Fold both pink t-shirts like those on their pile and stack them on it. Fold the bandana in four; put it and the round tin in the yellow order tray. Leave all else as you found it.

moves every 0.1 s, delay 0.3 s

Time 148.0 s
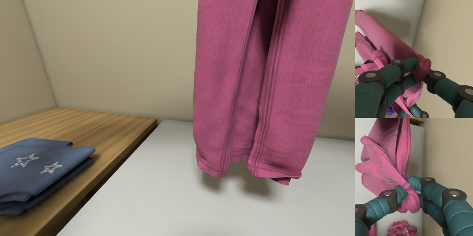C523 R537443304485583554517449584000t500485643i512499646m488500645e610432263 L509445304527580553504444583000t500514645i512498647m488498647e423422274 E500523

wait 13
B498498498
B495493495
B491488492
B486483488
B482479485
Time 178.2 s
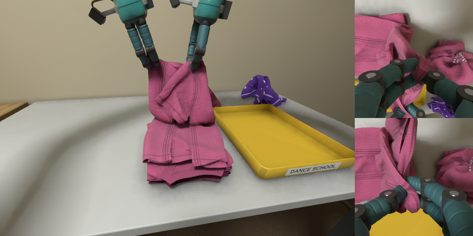C529 R510510352483598513502487599000t500485643i512498646m488500645e579464298 L484511348525595521490482598000t500513645i512499646m488499647e422461277 E491529

R499503512 L498501511t500487494i500510495m500512494
L499500506500500500500
R500501502
R500500500501500500500
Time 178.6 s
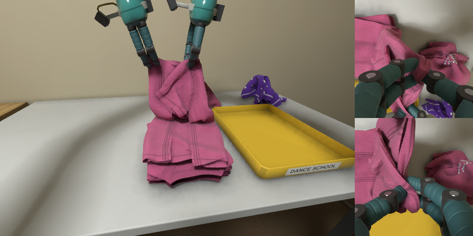C529 R509511360482598514502487599000t500485643i512498646m488500645e571463299 L482512356525595521490481598000t500513645i512498647m488499647e430462279 E491529

R500500500
hold
hold
hold
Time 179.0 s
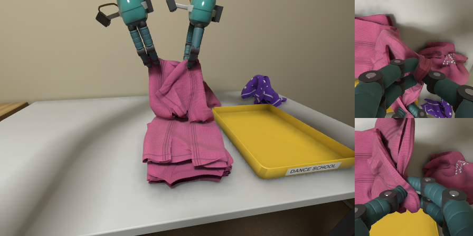C529 R509511361483597515502486599000t500485643i512498646m488500645e570464299 L482511357525595521490481598000t500513645i512498647m488499647e432461280 E491529

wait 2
R501500497 L500500498
R501500494500499501500 L501501495
R502500491 L501501492501500501500
R502500489 L501500489
R503500486501500500500 L502500486501500500500t500485493i500512494m500513493
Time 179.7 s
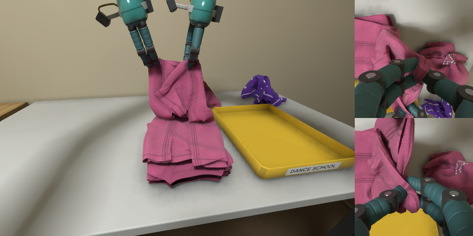C529 R509511361483597515502485599000t500485643i512498646m488500645e571464299 L482512357525595521490481598000t500513645i512498647m488499647e432462280 E491529

R503501484 L502501485t500482492i500514493m500516492
R503502482501500500500 L502502483501500500500t500479489i500516491m500518490
R503502480501500500500 L503502481502500500500t500476488i500518490m500520489
R504503479501500500500 L503503480t500474485i500520488m500522487
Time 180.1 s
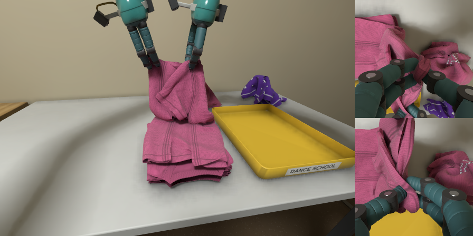C529 R510511356482597516501484599000t500485643i512498646m488500645e576464298 L483512352524594522490480597000t500513645i512498647m488499647e426462278 E491529

R504503479501500501500e518499495 L503503479501500500500t500471483i500522486m500524485
R504505479501500501500 L503505479502500500500
R504506479501500500500 L503506480
R504508478501500500500 L503508479501500501500i500522487m500524486
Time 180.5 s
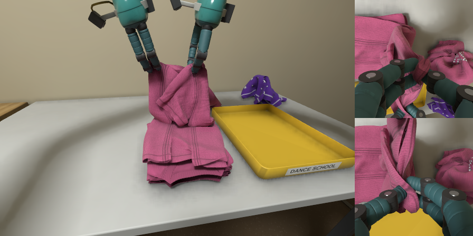C529 R511512348482597518502482598000t500485643i512498646m488500645e584466297 L484513344524594524490477597000t500513645i512498646m488499647e419462276 E491529

R504508479502500500500 L503509480502499501500
R504510480 L503510481502499500500
R504510481502500500500 L502510482502500500500e492500496
R503511482 L502511482
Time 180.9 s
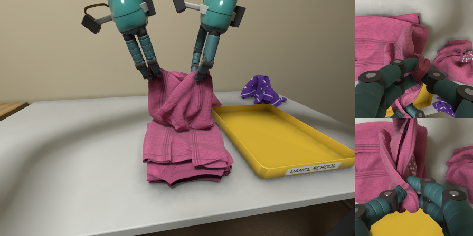C529 R513514339481596520502480598000t500485643i512498646m488500645e591466294 L486516335524593527490475596000t500513645i512499646m488499647e413463274 E491529

R504512482502499501500 L503512483502500500500
R504515482502499501500 L503515484502500500500
R503516483502500500500 L503515484503500501500
R503516485502500500500 L502517485
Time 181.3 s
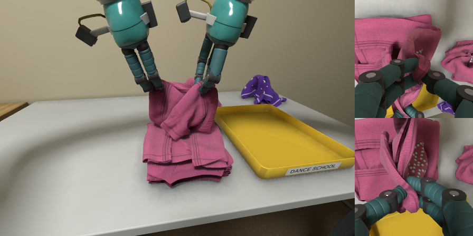C529 R514519330481595523502477597000t500485643i512498646m488500645e596468292 L487520326523593530490472595000t500513645i512499646m488499647e409463272 E491529

R503517486 L501518487501500500500
R502518488501500500500 L501517489501500500500
R502518489 L501518490
R502517491 L501517493
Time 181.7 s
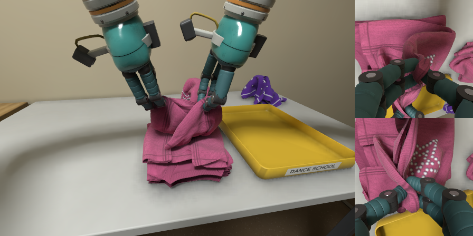C529 R516526323480594527502473596000t500485643i512498646m488500645e600472290 L489527319522592533490469594000t500513645i512499646m488499647e408467271 E491529

R501515494 L501515494
R500513495 L500513496
R501511496 L500512497
R501510497 L500510498
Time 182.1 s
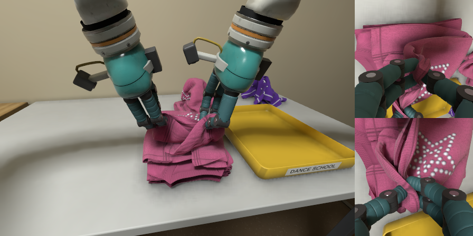C529 R517533319480594528502472596000t500485643i512498646m488500645e602476289 L489534315523591534490468594000t500513645i512499646m488499647e407472271 E491529

R501508498 L500508499
R500504499
L499501500
hold
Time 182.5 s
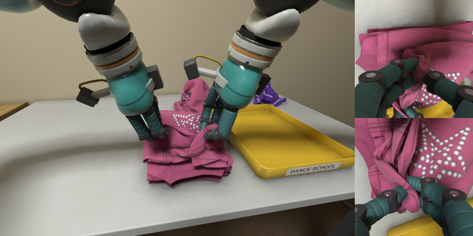C529 R517538317479594528502472596000t500485643i512498646m488500645e602479288 L490540313523591534490468594000t500513645i512499646m488499647e407475270 E491529

hold
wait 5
R501500499499500500500 L500499499
R501499498e500495501 L501499497499500500500
R502498496498500499500 L501498495498500500500
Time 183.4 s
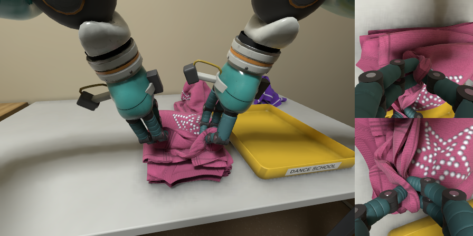C529 R517539317479594528502472596000t500485643i512498646m488500645e602480288 L490541313522591534490468594000t500513645i512499646m488499647e407476270 E491529

R502498494497501499500 L501498494497501500500
R502499493497501499500 L501499495497501499500
R502499494497501499500 L501499495497501499500
R501499495496501499500 L500500495496501500500
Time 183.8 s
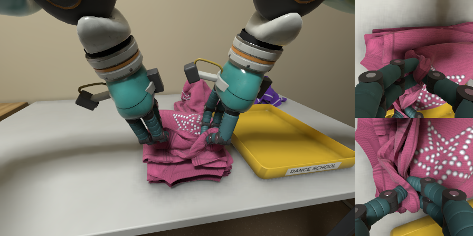C529 R517539315480595525502474597000t500485643i512498646m488500645e602478288 L490540311523592532491470595000t500513645i512499646m488499647e407475270 E491529

R501500495496501500500 L500500496496501500500
R501501495496501500500 L501501496497501500500
R501502495497501499500 L500502497497501500500e500497500
R501502496497501499500 L500503498497502500500
